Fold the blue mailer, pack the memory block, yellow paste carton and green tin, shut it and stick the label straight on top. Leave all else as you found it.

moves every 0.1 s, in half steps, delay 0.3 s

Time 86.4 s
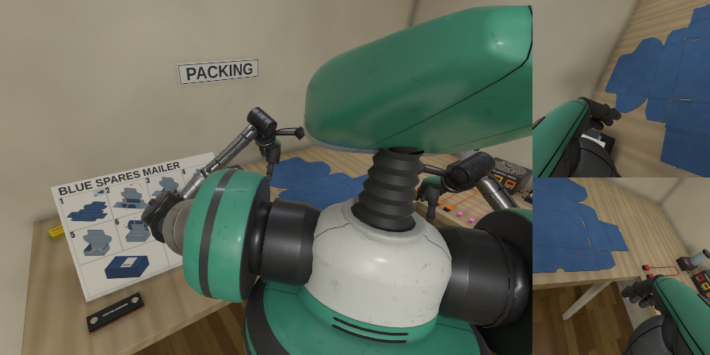C532 R620622411500600500519500598096t515488623i521606624m504606625r487607622l472604602e656618326 L512614448500600500480500402096t515512623i521394624m504394625r488393622l472396602e448611381

hold
B501498502
B503492508
B506484516
B510476523
B513469530
B517462538
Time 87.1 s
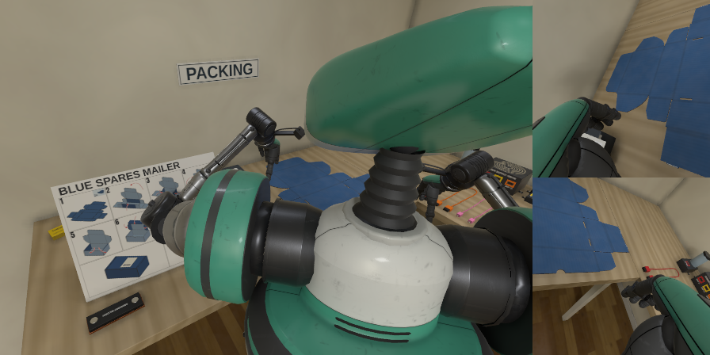C532 R620621412501600500518500598096t515488623i521606624m504606625r487607622l472604602e657618327 L511614447501600500482500402096t515512623i521394624m504394625r488393622l472396602e449611380

L503500501 B520456544
B522451550
B524446555
B526442559
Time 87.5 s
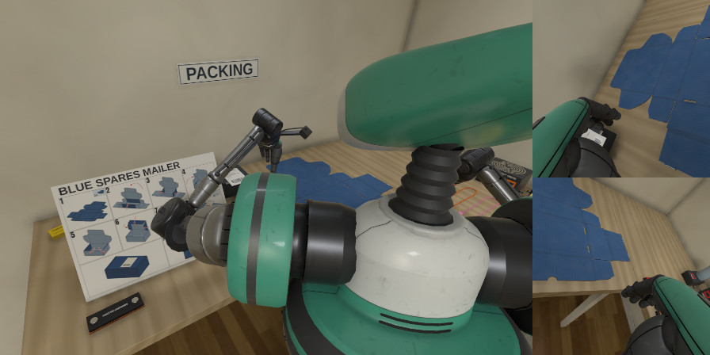C532 R625621423500600500508500600096t515488623i521606624m504606625r487607622l472604602e668618340 L513614447500600500491500400096t515512623i521394624m504394625r488393622l472396602e456611375

B528439561
B529437564
B530435565
B530435566
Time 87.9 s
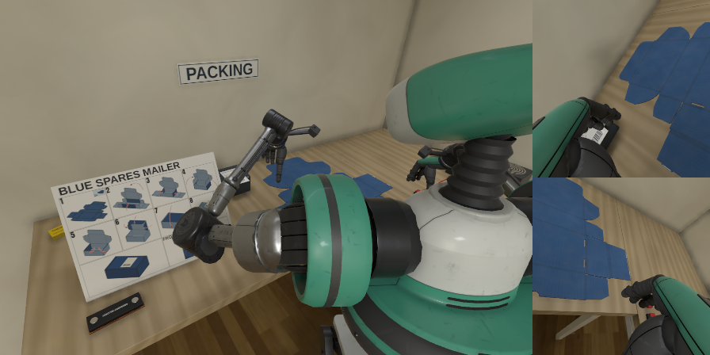C532 R630622442500600500491500600096t515488623i521606624m504606625r487607622l472604602e686618366 L516614447500600500508500400096t515512623i521394624m504394625r488393622l472396602e471611366

B530436565
B529438563
B527440560
B525443557
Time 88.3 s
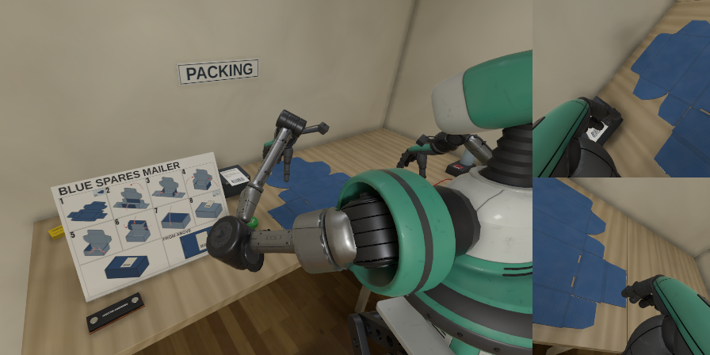C532 R632622465500600500472500596096t515488623i521606624m504606625r487607622l472604602e701618401 L519614448500600500527500404096t515512623i521394624m504394625r488393622l472396602e491611360

B523448553
B521453547
B518459541
B515465535
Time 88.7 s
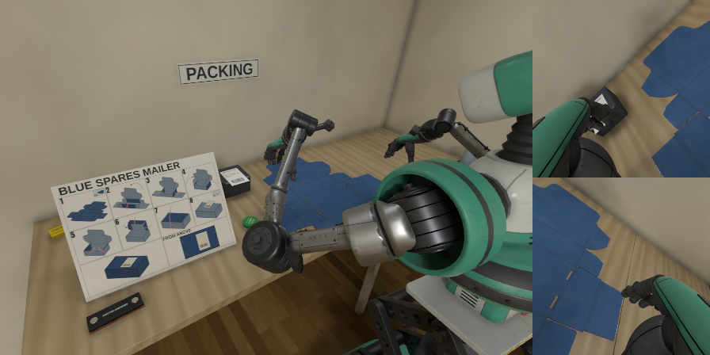C532 R630622486500600500456500590096t515488623i521606624m504606625r487607622l472604602e710618436 L522614449500600500544500410096t515512623i521394624m504394625r488393622l472396602e510611357

B512473528
B508480520
B505488512
hold
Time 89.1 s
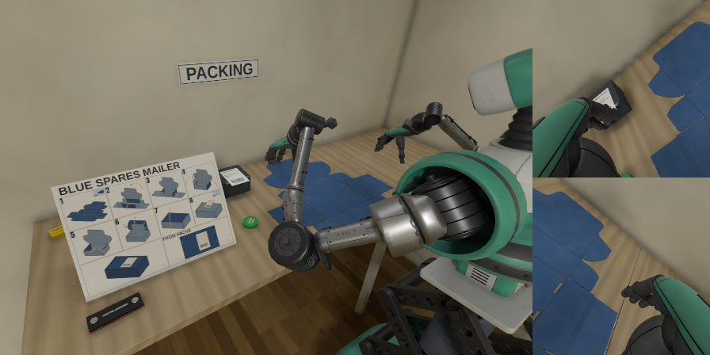C532 R627622499500600500445500584096t515488623i521606624m504606625r487607622l472604602e711618461 L523614450500600500554500416096t515512623i521394624m504394625r488393622l472396602e523611357

hold
hold
R499506498 L499506498e501512504
R501524502e496526501 L501524502e505534509
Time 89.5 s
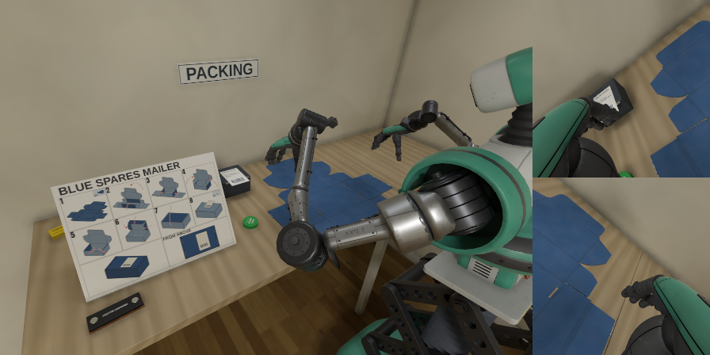C532 R625622503500600500443500582096t515488623i521606624m504606625r487607622l472604602e711618469 L523614450500600500557500418096t515512623i521394624m504394625r488393622l472396602e527611358

R501540504e493544504 L501540504e504554513
R499540503e492550507 L501540502e501560516
R499528498e492542507 L499528498e501550516
Re493522504 Le504528513
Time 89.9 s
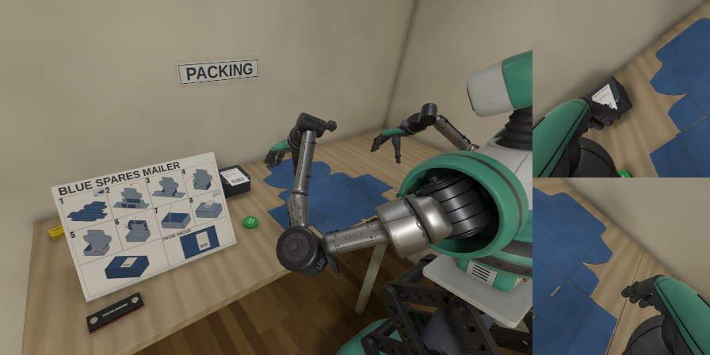C532 R625625502500600500443500582096t515488623i521606624m504606625r487607622l472604602e711620468 L523618450501600500557499418096t515512623i521394624m504394625r488393622l472396602e528614358

L501496497
hold
R502500499
hold
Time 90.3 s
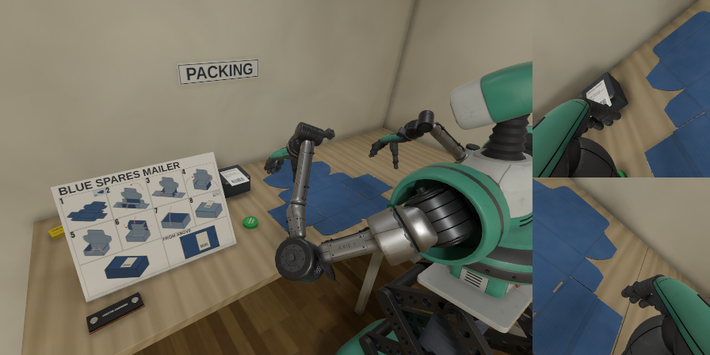C532 R625630502500600500443500582096t515488623i521606624m504606625r487607622l472604602e710629470 L523623450501600500557500418096t515512623i521394624m504394625r488393622l472396602e528624361

hold
Ri499500500m500496500 L500500500
Ri497500500m500476497r500484501l500495502
Ri496500500m501449480r500456492l502471507
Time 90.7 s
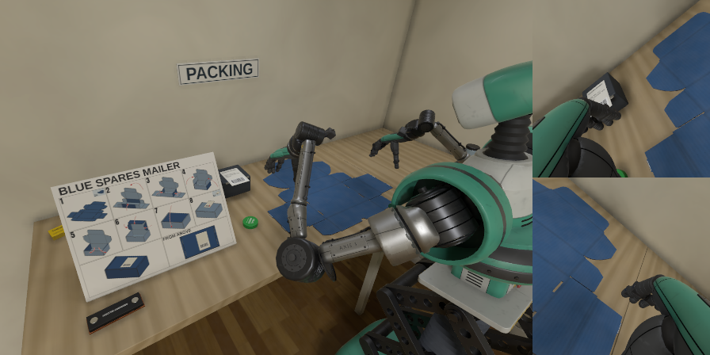C532 R625630502500600500443500582096t515488623i521606624m504606625r487607622l472604602e710629469 L523623450500600500557500418096t515512623i521394624m504394625r488393622l472396602e528624361

Ri495500500m502444456r502437465l506442492
Rm502464456r503451448l507441464
Rm501486472r503477456l505465455
Rr501496478l501492466
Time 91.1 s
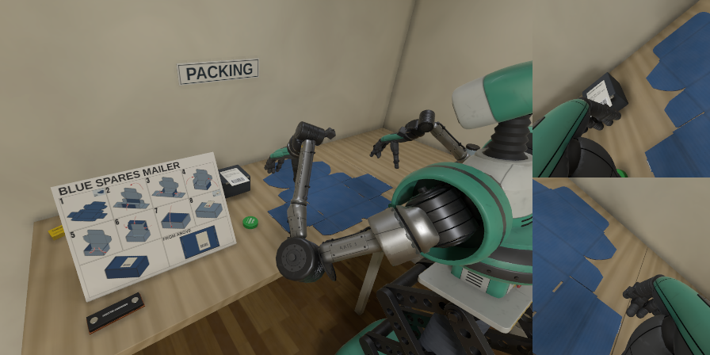C532 R625630502500600500443500582084t515488623i518605624m505568615r487576620l473587608e710629469 L523623450500600500557500418096t515512623i521394624m504394625r488393622l472396602e528624362

Rm500499495l500500485
Rr500500496l501500494
hold
Rr500500498
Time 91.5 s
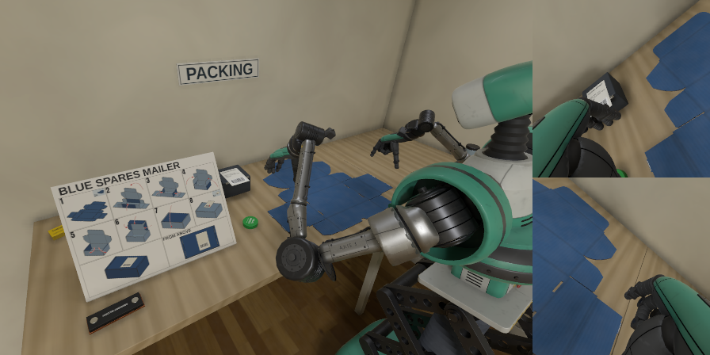C532 R625630502500600500443500582072t515488623i515605624m506543578r490540570l478539564e710629469 L523623450500600500557500418096t515512623i521394624m504394625r488393622l472396602e528624362

Rr500500499
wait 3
R483516514503478501500t500502501i500494502 L522518516500524500500t500499500i500501500m500502500r500502500l500501501
R468532526505456503500t500507502i500487502 L545538532500548500500t500493501i500507501m500507500r500507500l500505503
R463540535507448502500t500512501i500484498 L555548537500556500500t500489501i500512501m500512500r500512500l500508504
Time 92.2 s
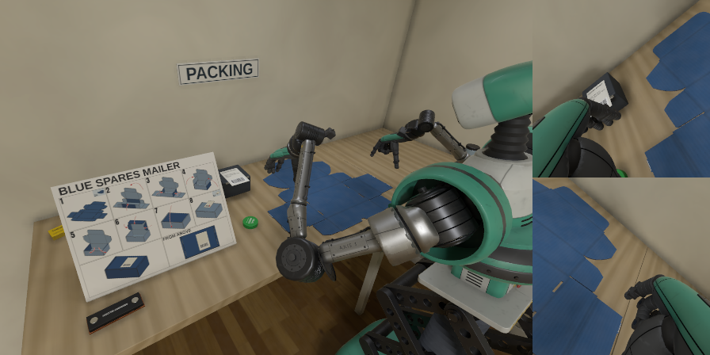C532 R625630502500600500443500582072t515488623i515605624m506544575r490540566l479539560e710629469 L523623450500600500557500418096t515512623i521394624m504394625r488393622l472396602e528624362

R463538535508446504500t500513501i500488496 L556546539500558500500t500492501i500513501m500512500r500512500l500508504
R460538533508446504500t500510500i500491489 L554546538500558500500t500494500i500505500m500505500r500505500l500507503
R461538535508446504500i500489484 L554546538500558500500t500495500i500503500m500505500r500504500l500501501
R463540535508446504500i500492489 L555546537500558500500t500487501i500504500m500502500l500503501
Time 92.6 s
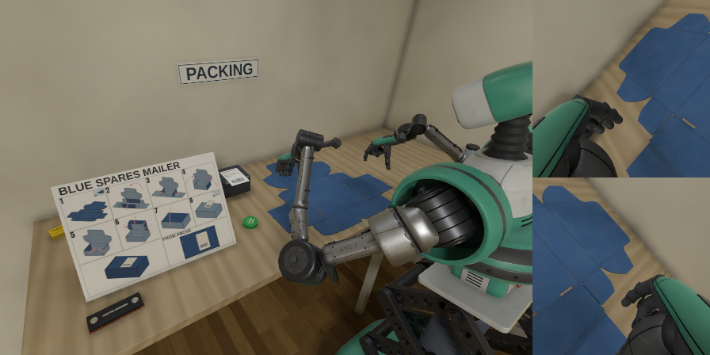C532 R619637508499600503421497561057t515495624i515590624m506544575r490540566l479539560e710629469 L532630456500600499527499404086t515504624i521404625m504403625r488402622l472402605e530627362

R463540535508446504500t500500497i500497492 L554544538500556500500t500498500i500502500
R463540535508448504500t500504494i500499498 L554544538500556500500t500488500i500506500m500503500l500502501
R460538533508448504500t501510486 L554544538500556500500t500504500i500499500m500501500r500501500
R462538533508446504500t501511484 L554546538500558500500t500503500
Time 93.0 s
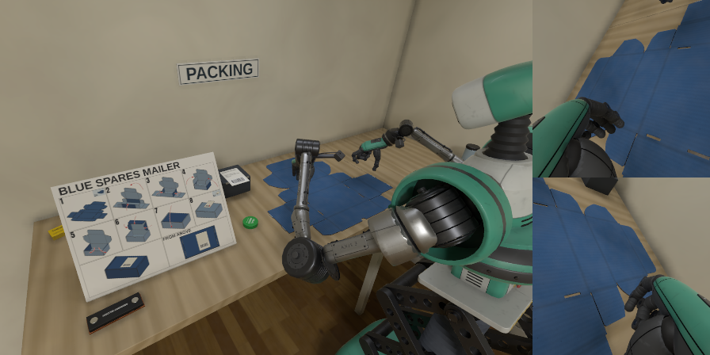C532 R610645515495600507404493525042t515504625i516578609m506544575r490540566l479539560e706629470 L544640464500600499484499401070t515495625i521410626m504408625r488408622l472407608e533629366

R463538535508446504500t501513495i501493498m500500498r500501499l500500499 L554544538502558499500
R463540535508448504500t499496503i500500499m500500499r500501500l499500500 L554544538502556499500
R466536531507452502500t500500496i500501500 L550542535500552500500
R479522519504468501500t500499493m500500501l500500501 L531526520500534500500
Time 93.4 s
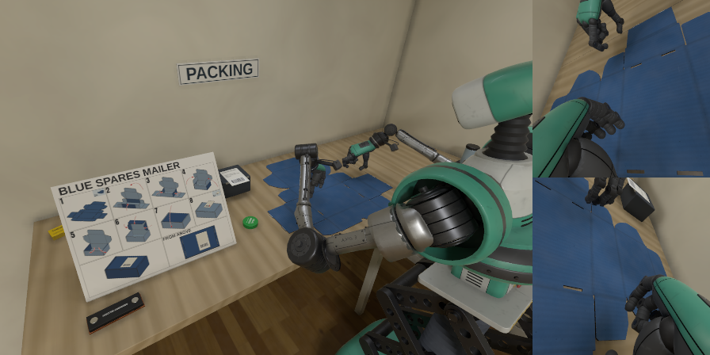C532 R602653522489599509401491486030t516515611i516577608m506544575r490540566l479539560e696629474 L555650473499600498445498417071t515495625i521410626m504410625r488409622l472408608e536631376

R494506506503488501500 L510508505
Rl501500500
hold
R500500500
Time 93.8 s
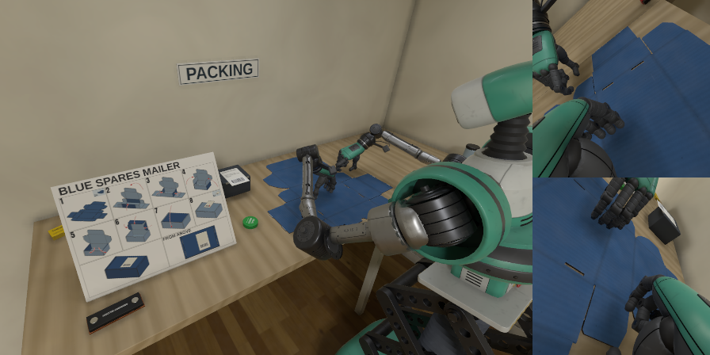C532 R595659528485599508410490458029t516516608i516577607m506544574r490541566l478539560e681626479 L564658479499600499422498437072t515497625i521410626m504410625r488409622l472408608e541630386

hold
hold
L500500500
hold
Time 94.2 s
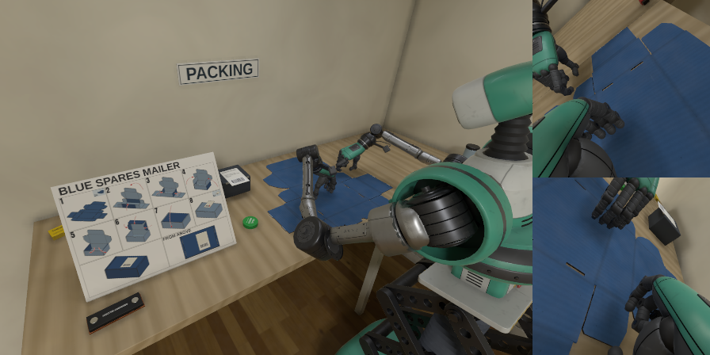C532 R596659528485598509410490458029t516517607i516577607m506544574r490541566l479539560e681626479 L564657478499600499422499437072t515497625i521410626m504410625r488409622l472408608e541630386

hold
L500502500
L500520500
L499538498
L499534498
L499522498
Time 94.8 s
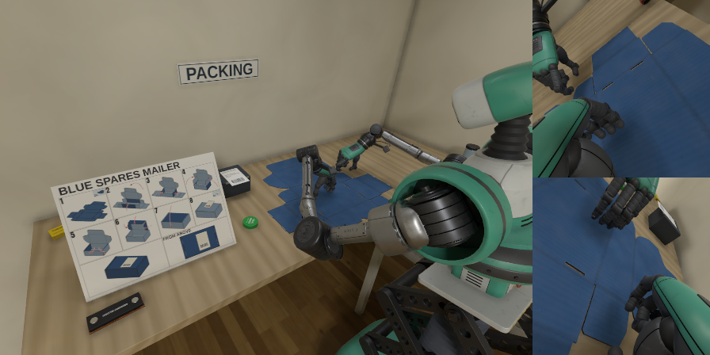C532 R595659528485598509410490458029t516517607i516577607m506544574r490541566l479539560e681626479 L563658478499600499422499437072t515497625i521410626m504410625r488409622l472408608e541630386

L497526499i500499500
L497530499m500499501
L497534499m500498501
Li500498500
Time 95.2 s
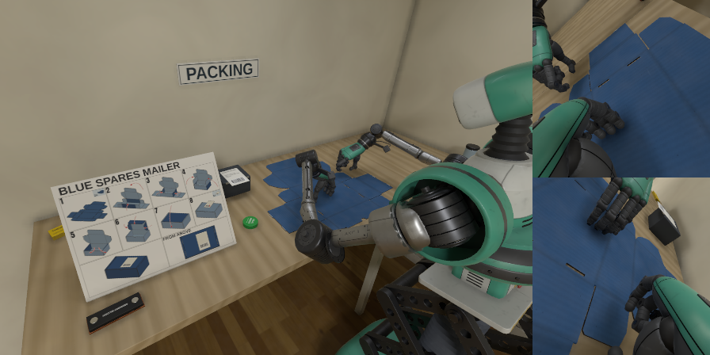C532 R596659527485598509410490458029t516517607i516577607m506544574r490541566l479539560e681626479 L564662478500600501422500437072t515497625i521410625m504410625r488409622l472408608e542632385

Lm499497501
hold
Li500497500m499496501
hold
R497504505 L497536499t499500499
R495516504 Li500496500
R492528502 Lm499495501
R492536502 L497536499t499499500
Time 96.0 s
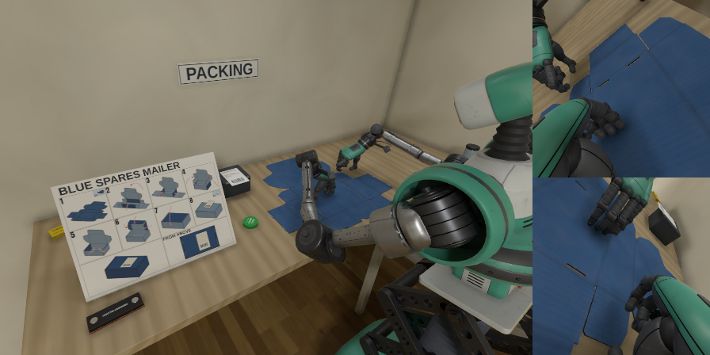C532 R596659527485598509410490458029t516517607i516577607m506544574r490541566l479539560e681626479 L564662478500600501422500437072t515497625i521411625m504411625r488409622l472408608e542632385

R493534504
R492524500 Lt499499501i500496500m499495502
R486516494
R479516492 Lm499494502
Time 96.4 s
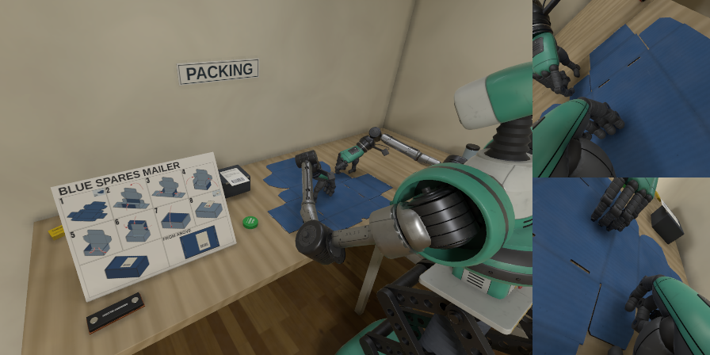C532 R595663527485598509410490458029t516517607i516577607m506544574r490541566l479539560e680627478 L564662478500600501422501437072t515497624i521410625m504410625r488409622l472408608e542632385

R476514491 L498538501i500495500
hold
R486516496t501501500
Rt501502500 Li500494499m499492501
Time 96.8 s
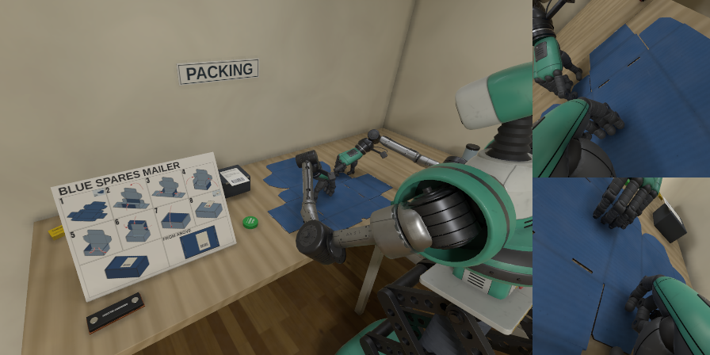C532 R593665526485598510410491458029t515517607i516577607m506544574r490541566l479539560e679628477 L564662478500600502422501437072t515497624i521411626m504411625r488409622l472408608e542632385

hold
R488516495t502503499 Lt500498500i501493499m499491501
R486510494t502504499 Li501499500
R484504490 Li500501500m500490502
